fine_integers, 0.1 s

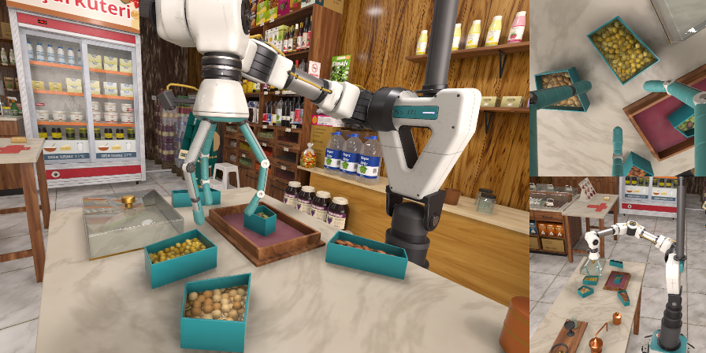R 632 7 118, -1 1 -100, -86 -52 0, 83, tips 0 -49 200, 42 24 200, -41 24 199. Base. Camera 801 405 277, -52 -82 -23, -85 53 6
63227,745,11788,-27369,15410,172,8342,0,-4853,19981,4160,2417,19980,-4133,2379,19942,0,0,0

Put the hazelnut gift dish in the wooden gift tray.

65646,6830,11873,-24862,19168,-3,10545,0,-5935,19981,5137,2966,19973,-5118,2954,19935,7,-12,-1
